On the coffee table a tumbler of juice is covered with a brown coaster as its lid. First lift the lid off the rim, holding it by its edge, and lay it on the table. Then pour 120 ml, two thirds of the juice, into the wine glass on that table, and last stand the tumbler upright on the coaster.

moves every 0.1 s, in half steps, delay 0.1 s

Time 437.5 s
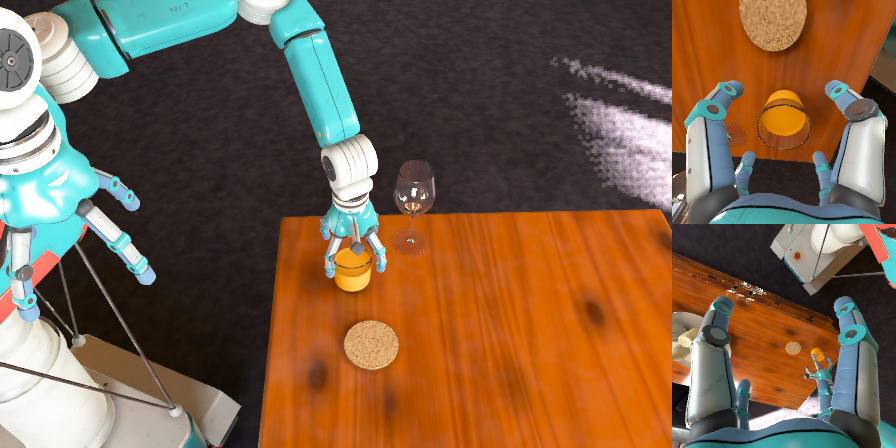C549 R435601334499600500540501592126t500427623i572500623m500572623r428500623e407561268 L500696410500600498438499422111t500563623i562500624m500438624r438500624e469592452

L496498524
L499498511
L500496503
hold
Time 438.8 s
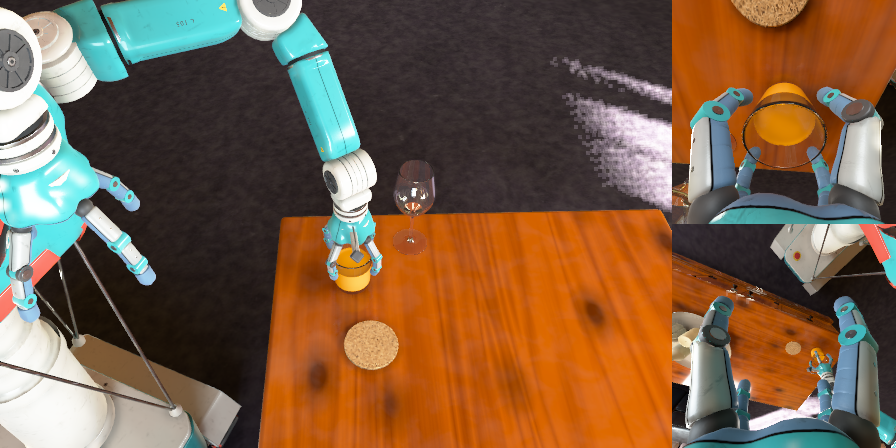C549 R435602334499600500540501592126t500427623i572500623m500572623r428500623e407561268 L500710414500600498438499421091t500553624i550500624m500449624r449500624e470600451

L498510501i509500499
hold
hold
hold
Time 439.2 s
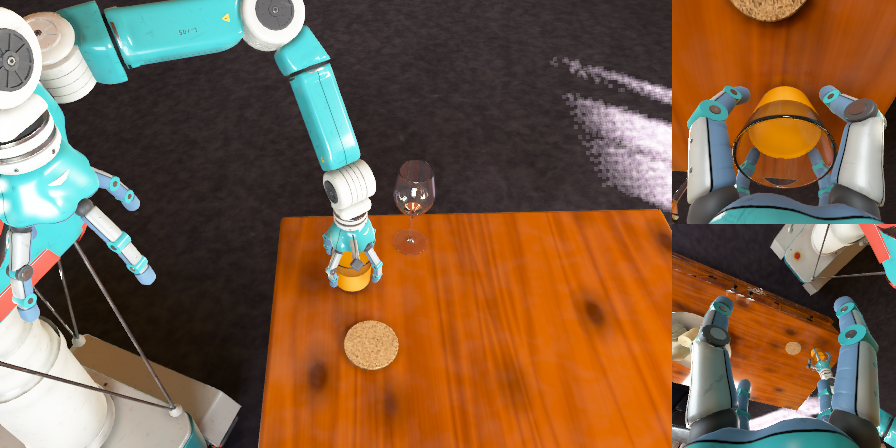C549 R435601334499600499540501592126t500427623i572500623m500572623r428500623e407561268 L500714415500600499438499421099t500557623i555500623m500445624r444500623e470603450

Lt500496501i498500500m500501500r501500500
Lt500485500i490500500m500510500r510500500
Lt500486500i488500500m500511500r512500500
Lt500492500i488500500m500511500r512500500
Lt500501500i488500500m500512500r512500500
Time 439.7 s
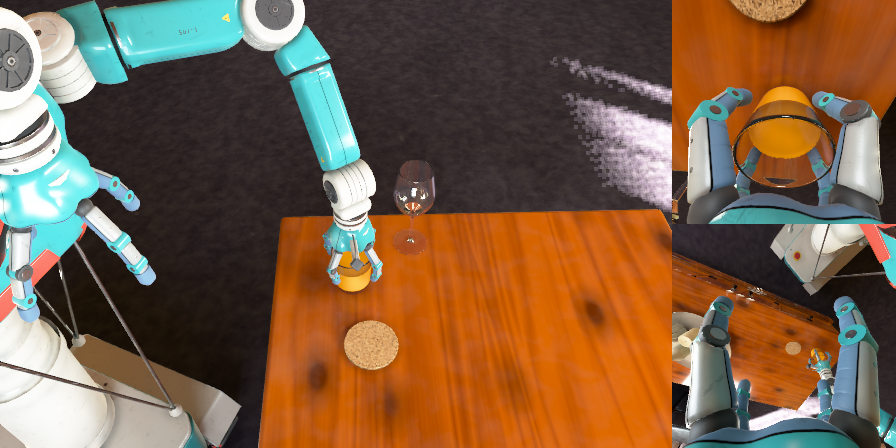C549 R435601334499600500540501592126t500427623i572500623m500572623r428500623e407561268 L500714414500600499438499421082t500545623i549500623m500450623r450500623e470603450

Lt500504500i494500500m500506500r506500500
Lt500493499i484500497m500517497r516500497
Lt500482497i472500492m500528492r528500492
Lt500479496i467500489m500532489r533500489
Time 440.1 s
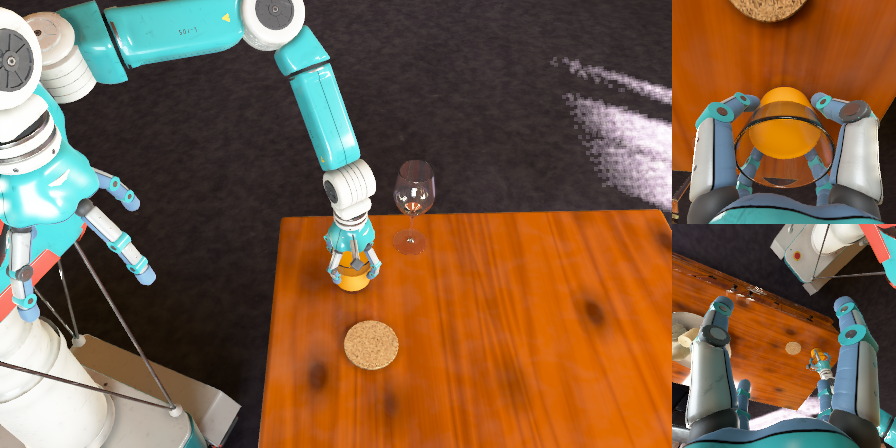C549 R435602334499600500540501592126t500427623i572500623m500572623r428500623e407561268 L500714415500600499438499421073t500545623i542500623m500458623r458500623e470603450

Lm500532489
Lt500482496
L499492498
L500488500
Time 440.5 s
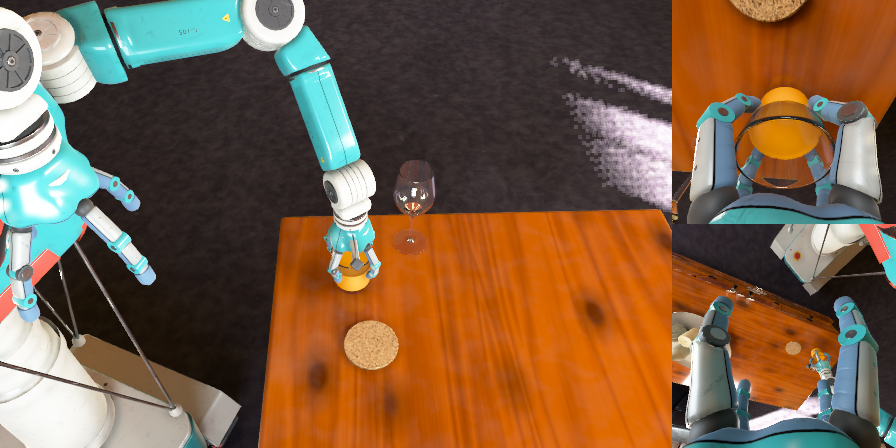C549 R435601334499600499540501592126t500427623i572500623m500572623r428500623e407561268 L499714414500600499438499421070t500543623i540500623m500459623r459500623e470603450

L502476499
R497496500 L502462499
L507444496
L512432495
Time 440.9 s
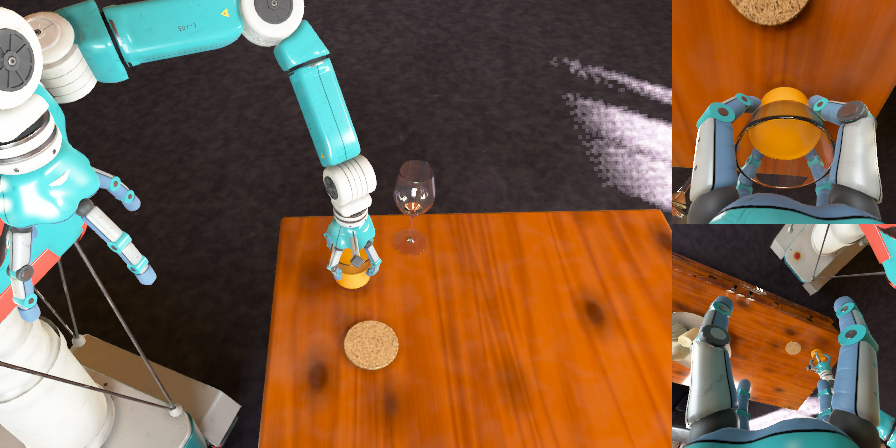C549 R435601334499600499540501592126t500427623i572500623m500572623r428500623e407560268 L500710414500600499438499422070t500543623i540500623m500460623r459500623e470600451

L518422493496500501500
L525416492493498501500
L535410492489498499500e487462521
L542412494485500497500e484468521
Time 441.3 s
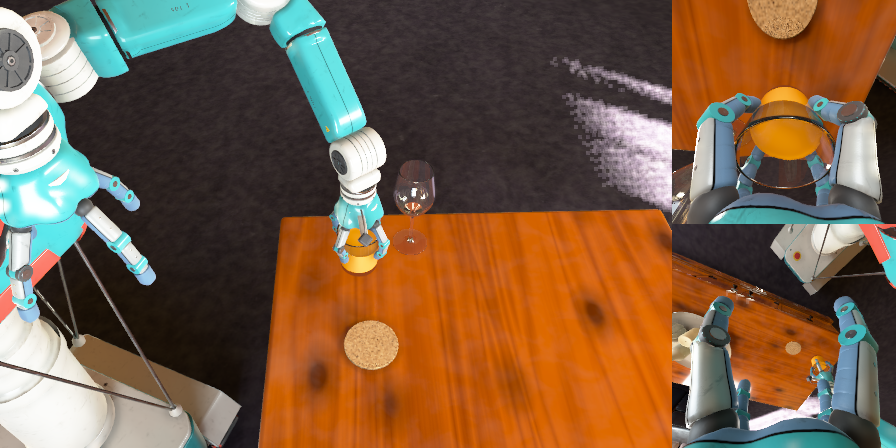C549 R435601333499600499540501592126t500427623i572500623m500572623r428500623e407560268 L504695413500600496438497421070t500543623i540500623m500460623r459500623e467592455

L550418500479500497500e484480524
L554428505473500496500
L558436514471500496500
L559448524469500497500
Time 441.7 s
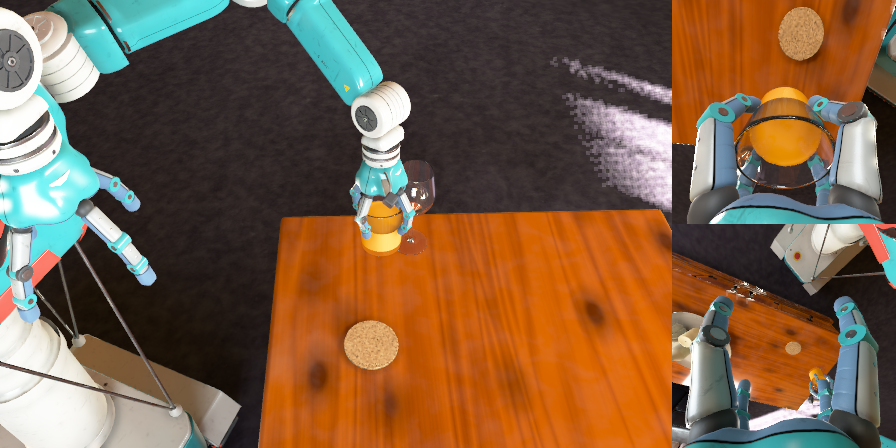C549 R435601333499600499540501592126t500427623i572500623m500572623r428500623e407561268 L515678412502598481438487423070t500543623i540500623m500460623r459500623e464587460

L557460528472500497500
L549468527476500496500
L539476525482500497500
L532484526487500497500
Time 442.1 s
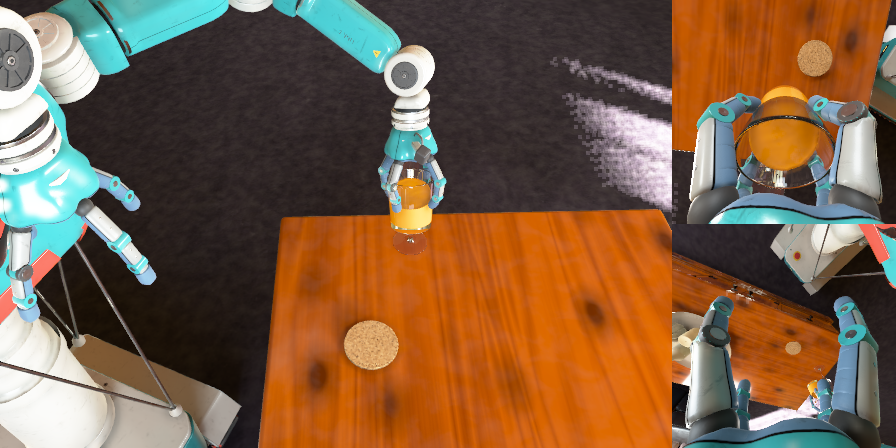C549 R435601333499600500540501592126t500427623i572500623m500572623r428500623e407561268 L527669417504592461438472427070t500543623i540500623m500459623r459500623e463591463

L521490519492500499500
L513492513496500498500
L505492506
Li469499489r532499489
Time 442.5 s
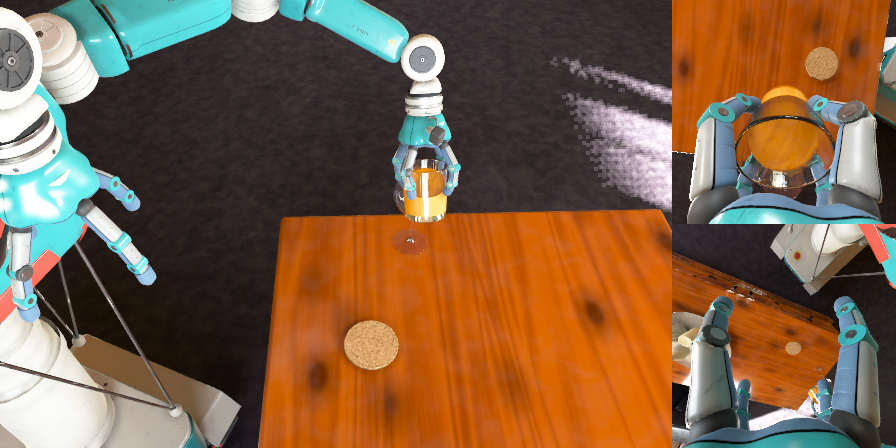C549 R435601333499600499540501592126t500427623i572500623m500572623r428500623e407561268 L533668421505589455438467429070t500543623i540500623m500459623r459500623e464595462

Li469499489r532499489
Li469499489r532499489
Li469499489r532499489
Li469498489r532498489
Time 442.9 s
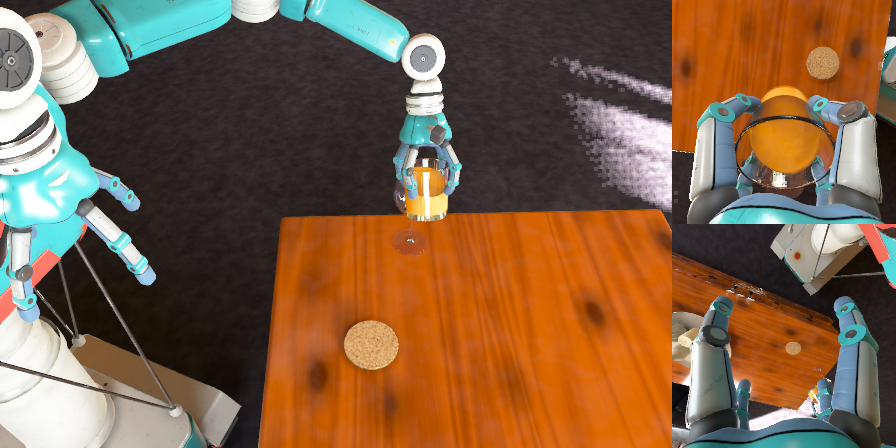C549 R435601333499600499540501592126t500427623i572500623m500572623r428500623e407561268 L533668421505589455438468429070t500543623i540500623m500459623r459500623e464595462

Li469498489r532498489
Li469498489r532498489
Li469498489r532498489
Li469498489m499531490r532498489
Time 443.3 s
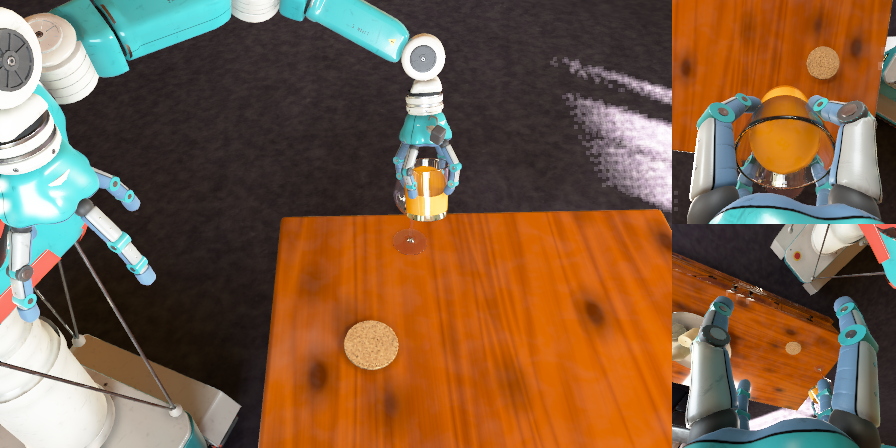C549 R435601333499600499540501592126t500427623i572500623m500572623r428500623e407561268 L533668421505589455438468429070t500543623i540500623m500459623r459500623e464595462

Li469498489m499531490r532498489
Li469498489r532498489
Li469498489r532498489
L498492504496500501500i469498489r532498489
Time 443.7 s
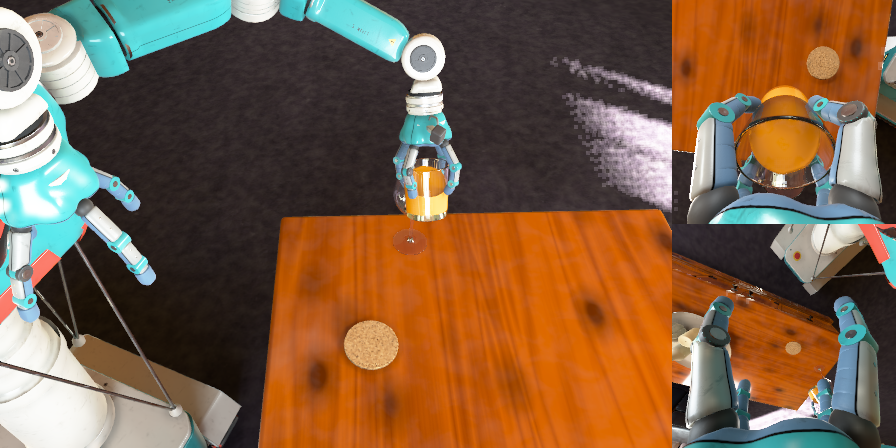C549 R435601333499600499540501592126t500427623i572500623m500572623r428500623e407561268 L533668421505589455438468429070t500543623i540500623m500459623r459500623e464595462

L498490510492500499500i469498489r532498489
L497486515485500497500i469498489r532498489
L497482518479500497500i469498489r532498489
L495486519477500498500i469498489r532498489
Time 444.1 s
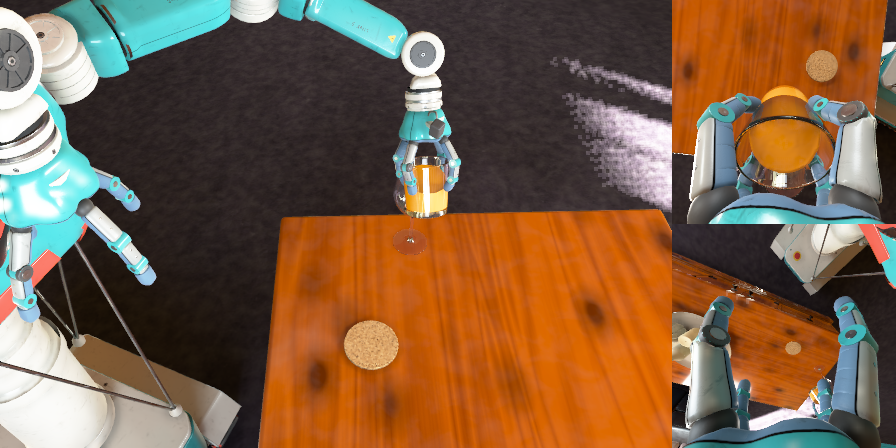C549 R435601333499600499540501592126t500427623i572500623m500572623r428500623e407561268 L533667423506586449437464431070t500543623i540500623m500459623r459500623e463596464

L496490517476500496500i469498489m499531489r532498489
L498494510475500495500t500476493i463500486m500537486r537500486
L498496507476500496500
L497496503477500498500
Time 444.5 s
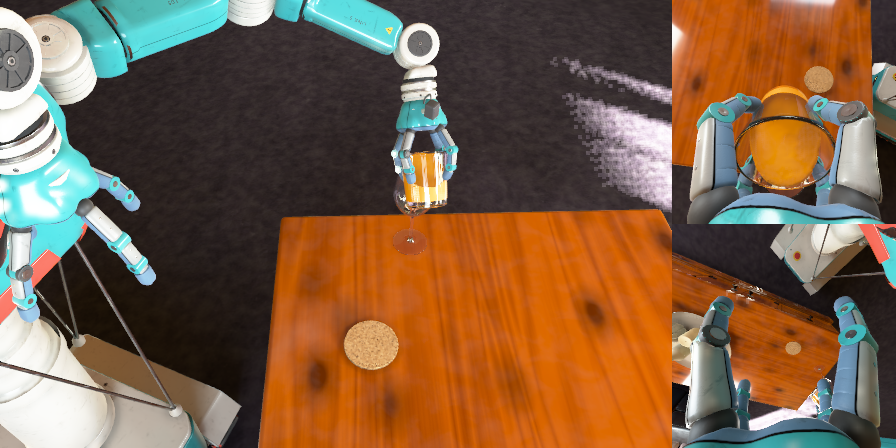C549 R435601333499600500540501592126t500427623i572500623m500572623r428500623e407561268 L533665426508576435436454438070t500542623i540500623m500460623r459500623e460600468

L498496501480500498500
L498496501485500497500
L498496501486500499500
L498494501486500499500
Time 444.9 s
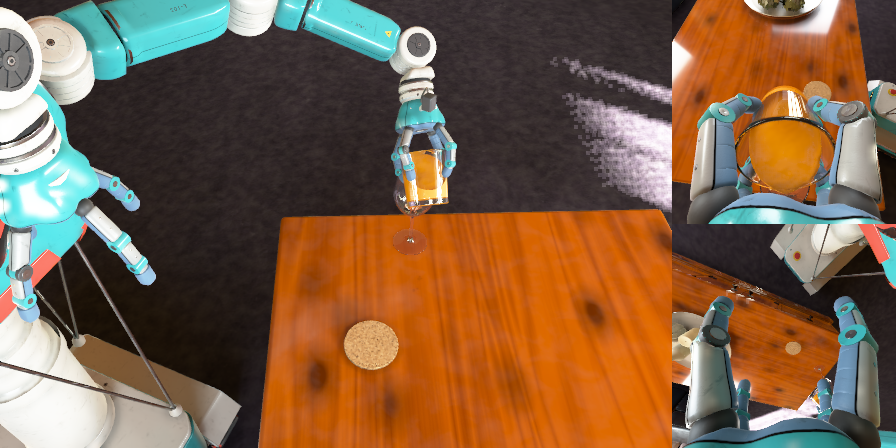C549 R435601333499600500540501592126t500427623i572500623m500572623r428500623e407561268 L533666426509565425436446446069t500542623i540500623m500459623r459500623e460604468

L498496501486500499500
L497496503486500499500
L498496501486500499500
L498496501487500497500
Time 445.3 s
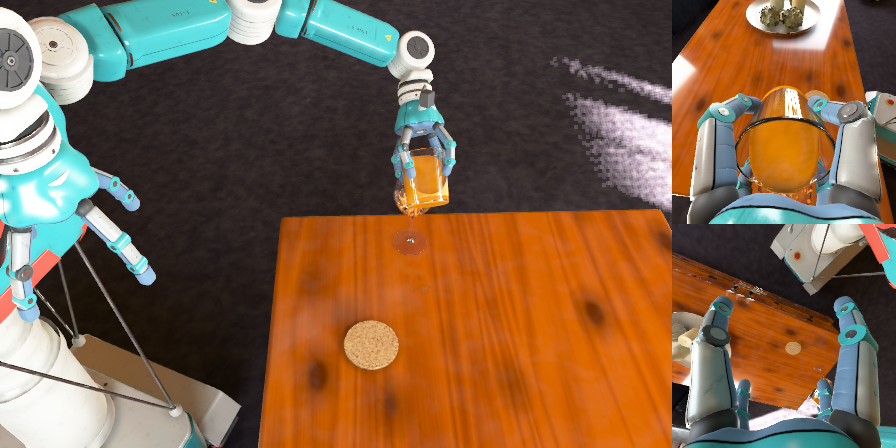C549 R435601333499600500540501592126t500427623i572500623m500572623r428500623e407561268 L533665426510557418435441452069t500542623i540500623m500459623r459500623e460608468

L498494501486500496500
L496496501485500497500
L498494501486500499500
L497494503486500499500
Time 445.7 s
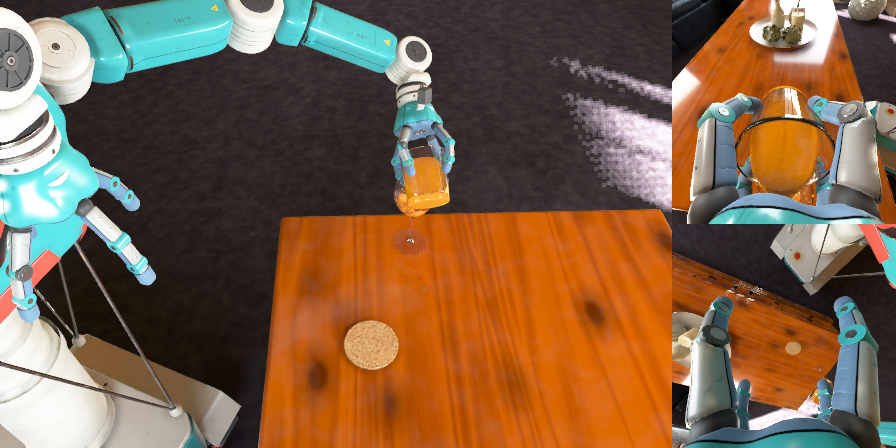C549 R435601333499600499540501592126t500427623i572500623m500572623r428500623e407561268 L533665427511548413434438458069t500542623i540500623m500459623r459500623e460612468

L497494503485500497500
L498496504486500499500
L500494503486500499500
L498494501486500499500
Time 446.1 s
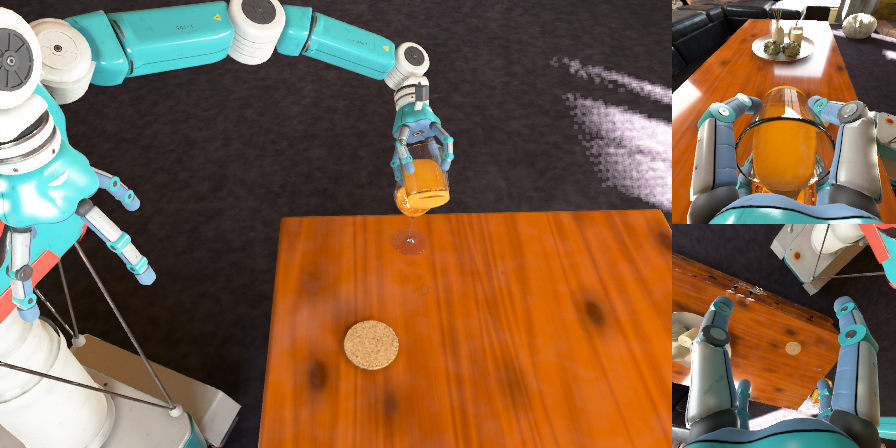C549 R435601334499600499540501592126t500427623i572500623m500572623r428500623e407561268 L532665427511538408434434464069t500542623i540500623m500459623r459500623e460617466

L497496503486500499500
L497494503489500499500
L498494501
L498494501499500498500
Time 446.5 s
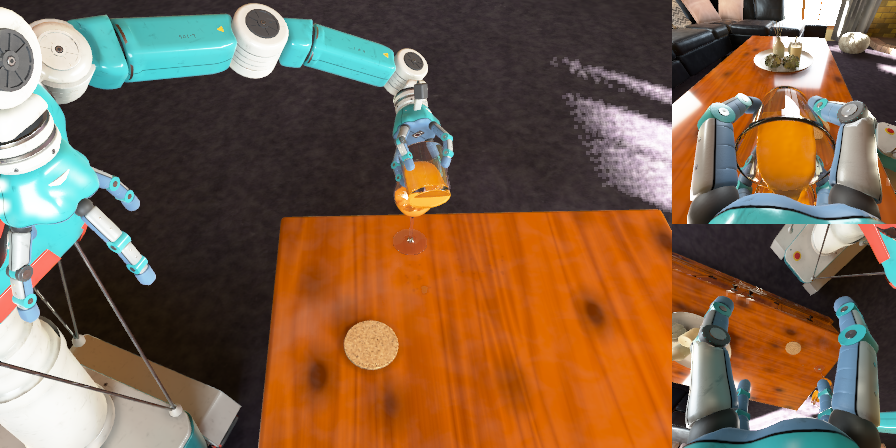C549 R435601333499600499540501592126t500427623i572500623m500572623r428500623e407561268 L532665428511529405433432471069t500542623i540500623m500459623r459500623e461621463

hold
L500496500504500499500
L499496498515500503500
L499496496527500504500
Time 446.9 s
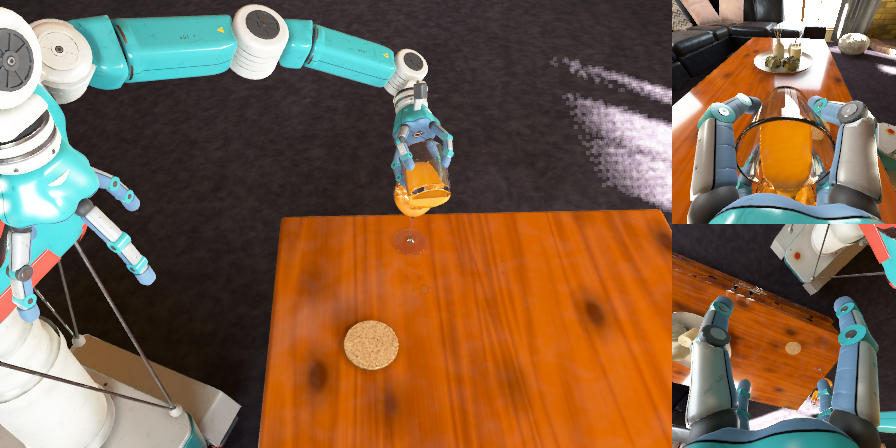C549 R435601333499600499540501592126t500427623i572500623m500572623r428500623e407561268 L533665428512530405433432470069t500542623i540500623m500459623r459500623e461621463

L498496494534500503500e501442520
L497494497537500503500
L497492500538500505500
L497492500538500505500
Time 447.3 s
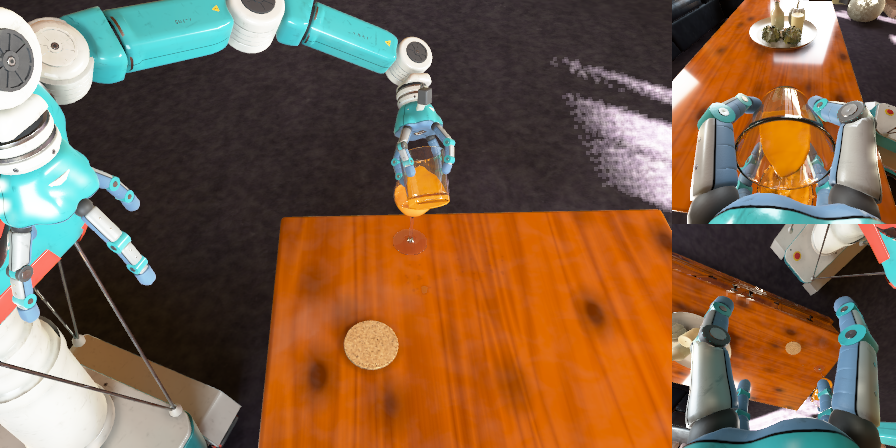C549 R435601333499600499540501592126t500427623i572500623m500572623r428500623e407561268 L533665426510552415434439455069t500542623i540500623m500459623r459500623e460609467

L499492498538500505500
L500490497537500503500
L499492493531500503500
L500496490525500502500
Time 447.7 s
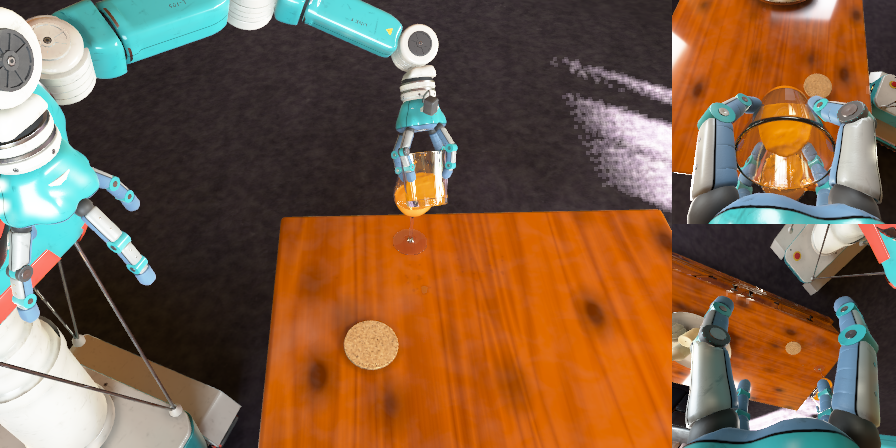C549 R435601333499600499540501592126t500427623i572500623m500572623r428500623e407561268 L533665426508574433436452439069t500542623i540500623m500459623r459500623e460600467

L500498490520500502500
L501498492513500503500
L499496496506500501500
hold
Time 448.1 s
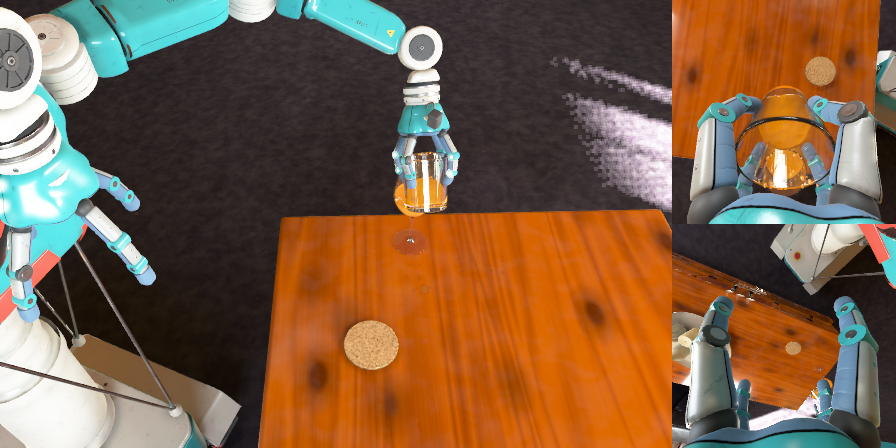C549 R435601333499600499540501592126t500427623i572500623m500572623r428500623e407561268 L533666424506584446437461433069t500542623i540500623m500460623r459500623e462596465

hold
hold
hold
hold
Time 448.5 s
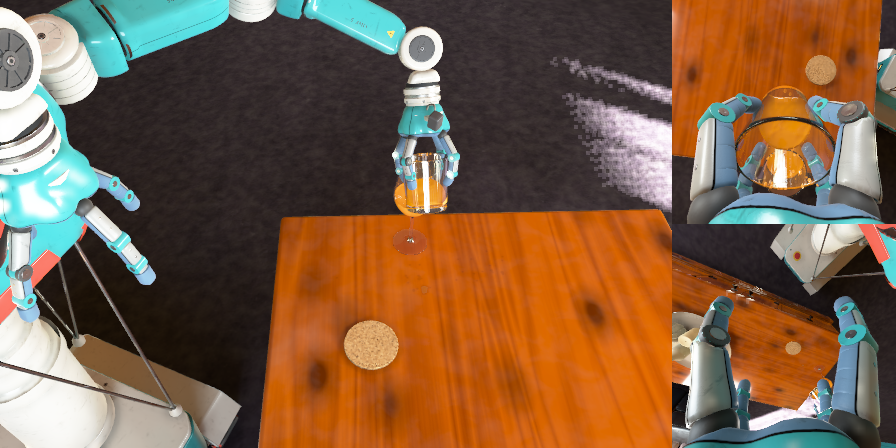C549 R435601333499600499540501592126t500427623i572500623m500572623r428500623e407561268 L533666424506584446437462432069t500542623i540500623m500460623r459500623e462596465

hold
hold
hold
hold
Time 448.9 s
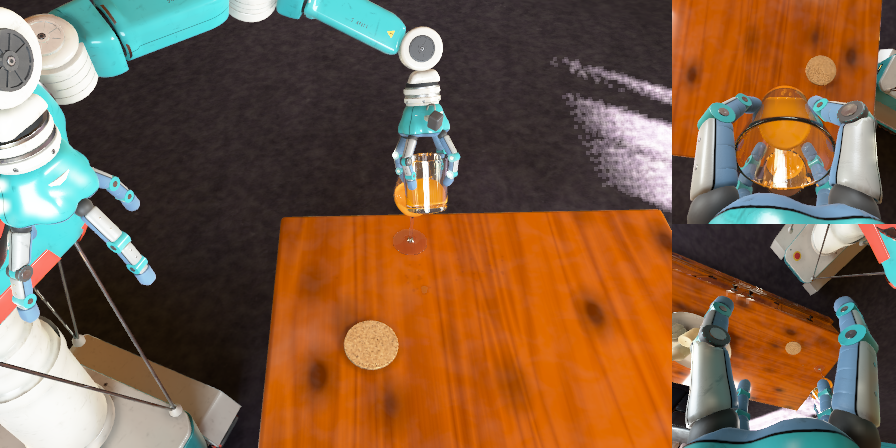C549 R435601333499600499540501592126t500427623i572500623m500572623r428500623e407561268 L533666424506584446437462432069t500542623i540500623m500460623r459500623e462596465

L495500494503500500500
L490504485507500502500
L483512470514500501500
L477520457520500502500
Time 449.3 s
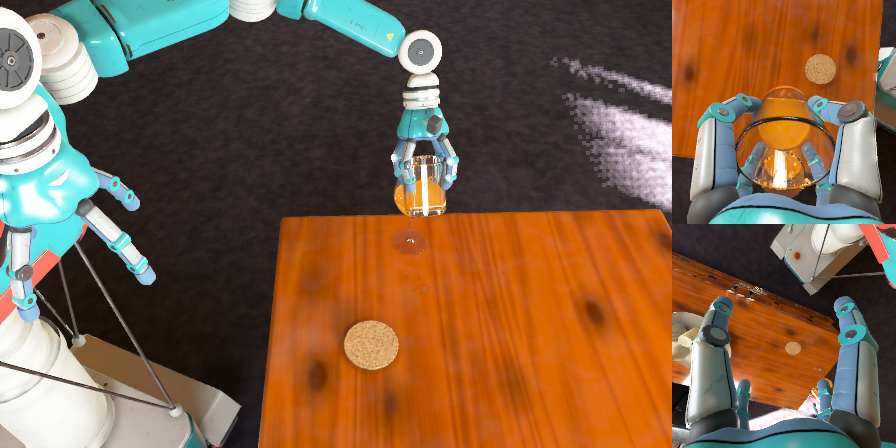C549 R435601333499600499540501592126t500427623i572500623m500572623r428500623e407561268 L532667422505586449437463431069t500542623i540500623m500460623r459500623e462596465

L469528440525500502500
L462536430531500503500e525476455
L459540425534500503500e533480439
L458542421534500503500e535488427
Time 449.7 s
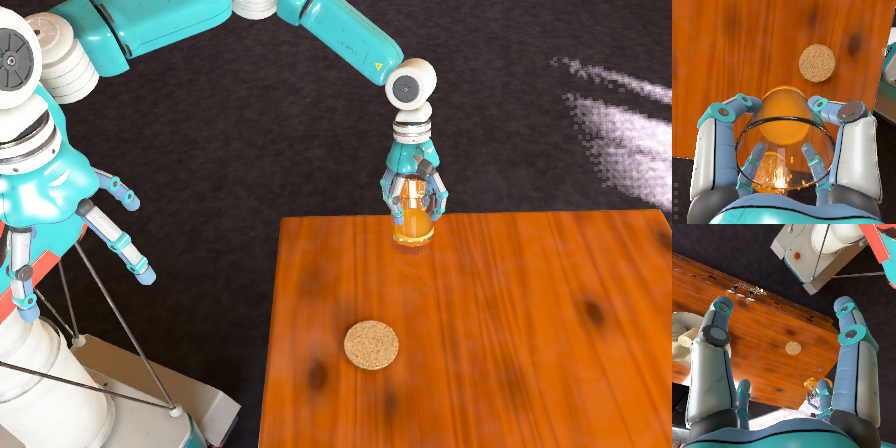C549 R435601334499600499540501592126t500427623i572500623m500572623r428500623e407561268 L525675411504594466438475426069t500542623i540500623m500460623r459500623e465592459

L459546422531500503500
L459548422527500504500
L460552427523500502500
L462556430518500500500
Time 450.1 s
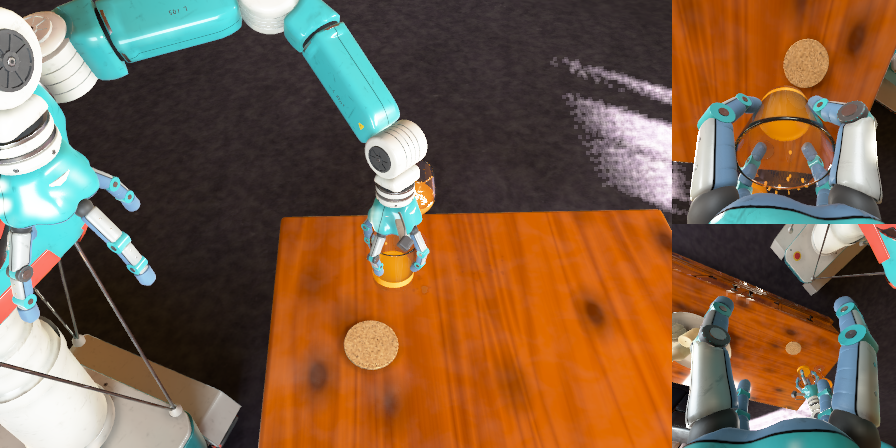C549 R435601333499600499540501592126t500427623i572500623m500572623r428500623e407561268 L516686394501599489438492422069t500542623i540500623m500460623r459500623e473591442

L467560439511500501500
L472566448506500501500
L480560467
L487550482e502538467
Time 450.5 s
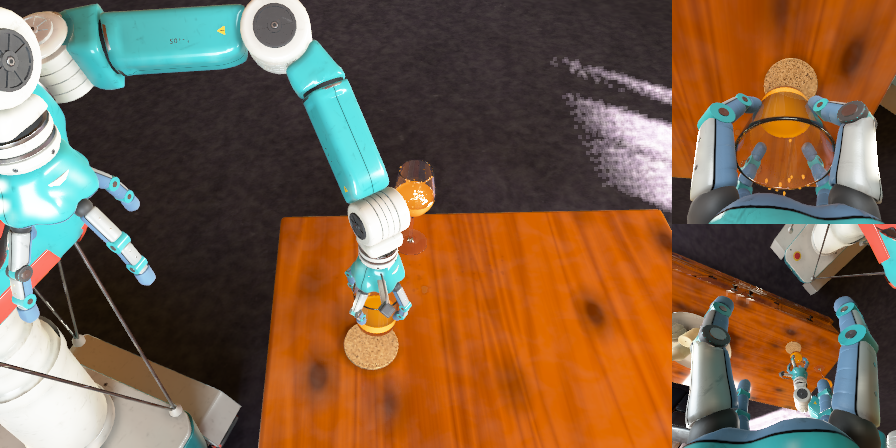C549 R435601333499600499540501592126t500427623i572500623m500572623r428500623e407561268 L509701380500600499438499421069t500542623i540500623m500460623r459500623e476599425

L496534493e501528479
L497522497
L498512501
L498506501
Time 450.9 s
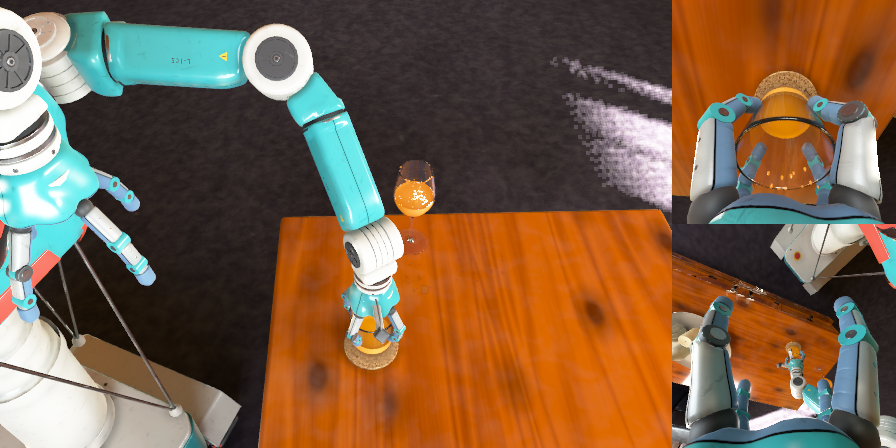C549 R435602333499600499540501592126t500427623i572500623m500572623r428500623e407561268 L507711378500600499438499421069t500542623i540500623m500460623r459500623e476606420

L500500500
hold
hold
hold
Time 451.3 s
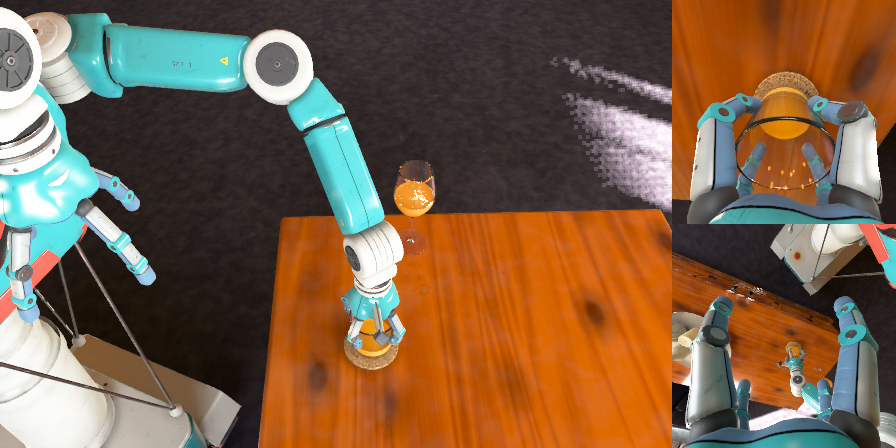C549 R435601333499600500540501592126t500427623i572500623m500572623r428500623e407561268 L507712378500600499438499421069t500542623i540500623m500460623r459500623e476607420

L498496501t500487498i480500496m500520496r520500496
Lt500499500i499500500m500501500r501500500
Lt500501500i501500500m500499500r499500500
Lt500502500i502500500m500498500r498500500
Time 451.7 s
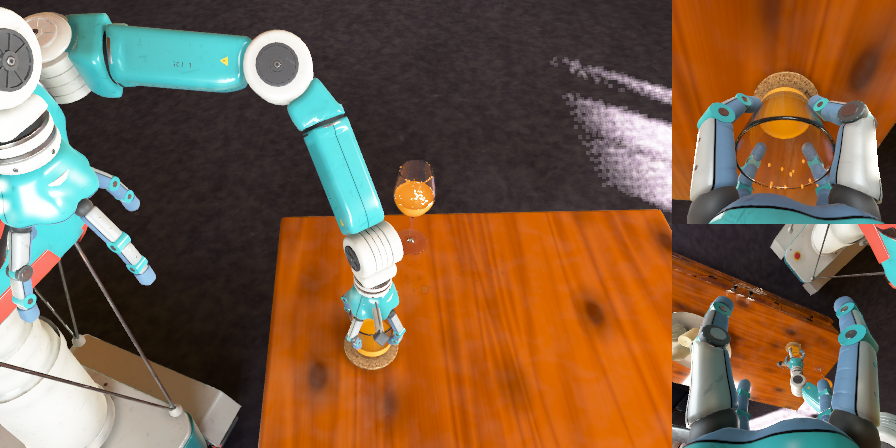C549 R435601333499600500540501592126t500427623i572500623m500572623r428500623e407561268 L507712378500600499438499421071t500543623i541500623m500459623r458500623e476607420

Lt500503500i503500500m500497500r497500500
Lt500507500i509500500m500492500r492500500
Lt500515500i516500500m500484500r484500500
Lt500514500i516500500m500484500r484500500
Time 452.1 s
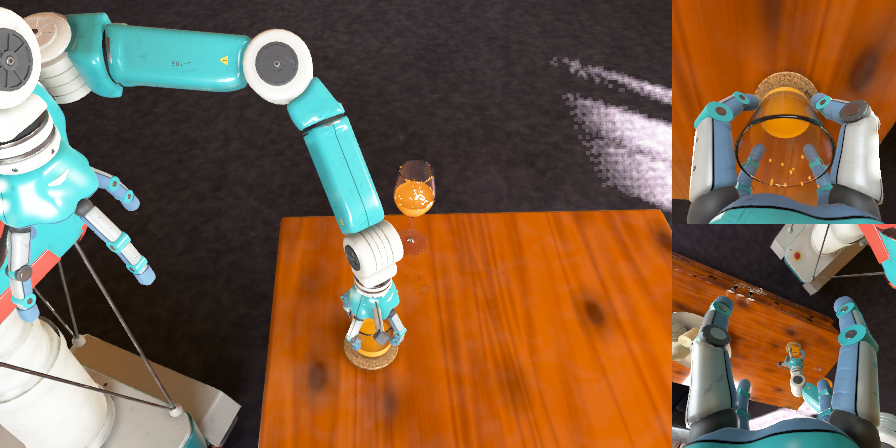C549 R435601333499600500540501592126t500427623i572500623m500572623r428500623e407561268 L507712378500600499438499421080t500547623i545500623m500454623r454500623e476607420

hold
hold
Lr499500500
hold
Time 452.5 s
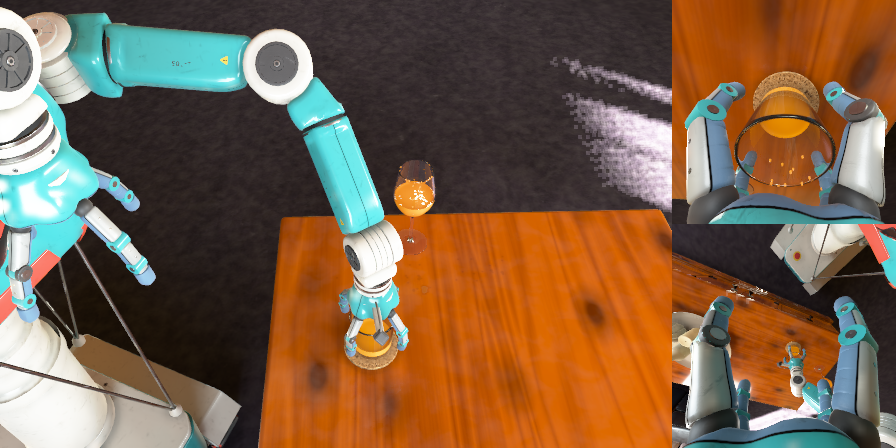C549 R435601333499600500540501592126t500427623i572500623m500572623r428500623e407561268 L507712378500600499438499421109t500561623i560500623m500439623r439500623e476607420

hold
hold
L499490498
L497474500
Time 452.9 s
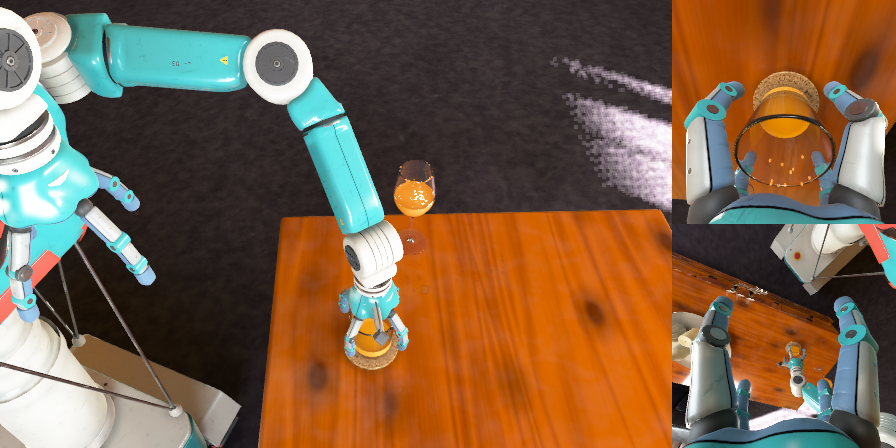C549 R435601333499600500540501592126t500427623i572500623m500572623r428500623e407561268 L507712378500600499438499421109t500561623i561500623m500439623r439500623e476607420

L498450501
L500426503
L498408501
L497400500
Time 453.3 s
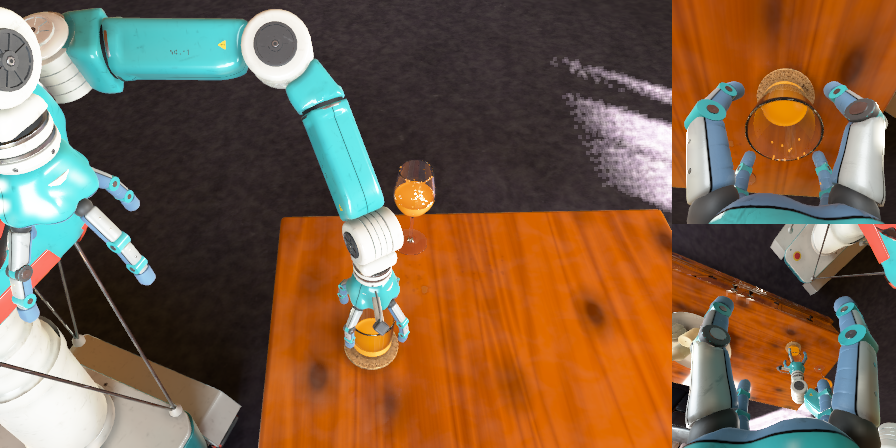C549 R435601333499600499540501592126t500427623i572500623m500572623r428500623e407561268 L507702378500600499438499421109t500561623i561500623m500439623r439500623e476600423

L497412500
L498438501
L498464501e495474504
L500484500
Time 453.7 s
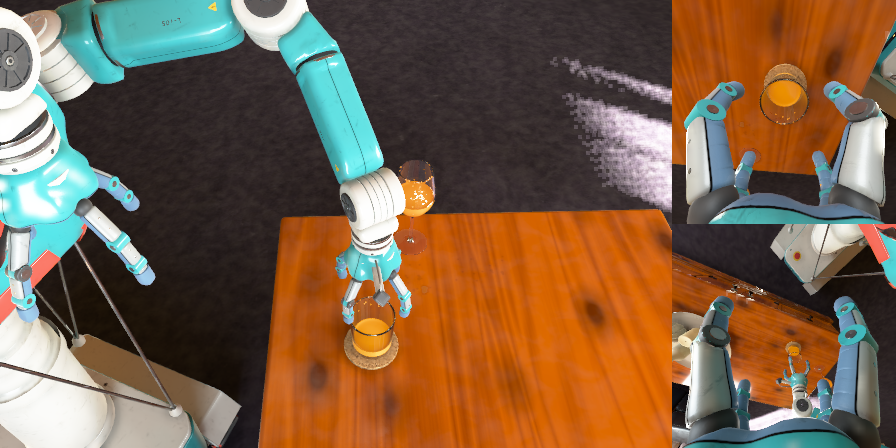C549 R435601333499600500540501592126t500427623i572500623m500572623r428500623e407561268 L507685378500600499438499422109t500561623i561500623m500439623r439500623e475588428

hold
hold
hold
hold
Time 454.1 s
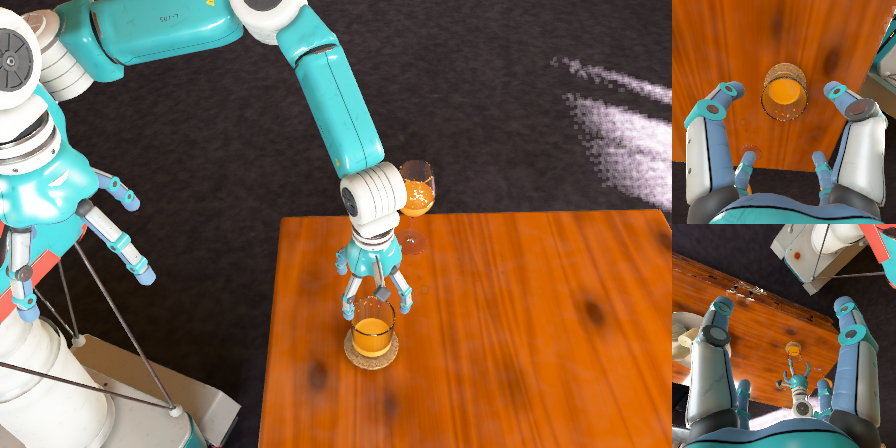C549 R435601333499600500540501592126t500427623i572500623m500572623r428500623e407561268 L507683378500600499438499422109t500561623i561500623m500439623r439500623e475586428

hold
hold
hold
hold
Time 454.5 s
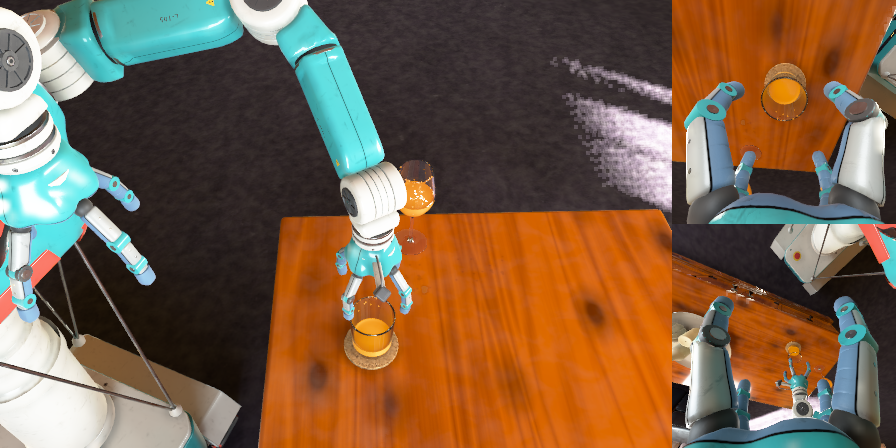C549 R435601333499600500540501592126t500427623i572500623m500572623r428500623e407561268 L507683378500600499438499422109t500561623i561500623m500439623r439500623e475586428

hold
hold
hold
hold
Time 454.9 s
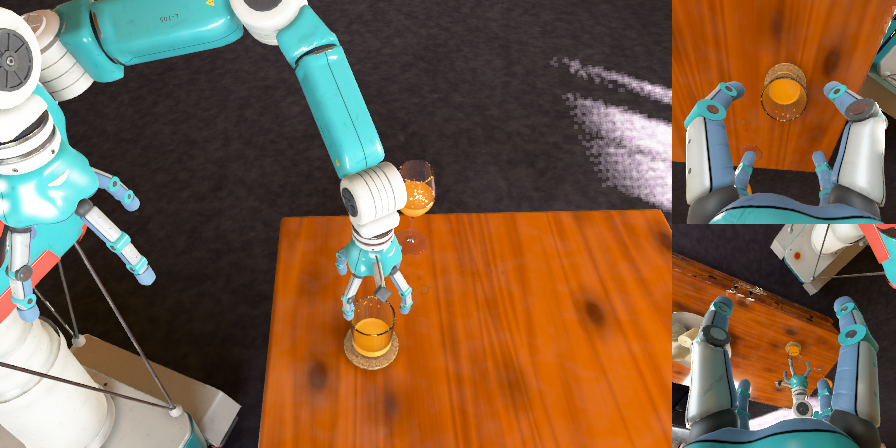C549 R435601333499600500540501592126t500427623i572500623m500572623r428500623e407561268 L507683378500600499438499422109t500561623i561500623m500439623r439500623e475586428

hold
hold
hold
hold
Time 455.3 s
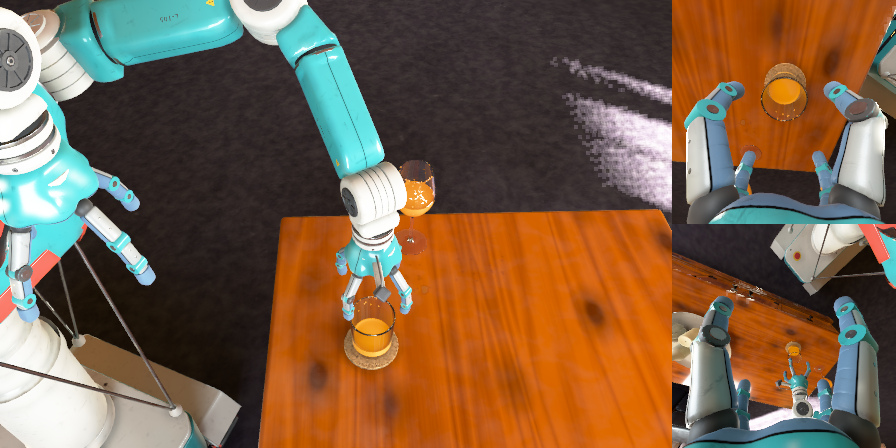C549 R435601333499600500540501592126t500427623i572500623m500572623r428500623e407561268 L507683378500600499438499422109t500561623i561500623m500439623r439500623e475586428

done
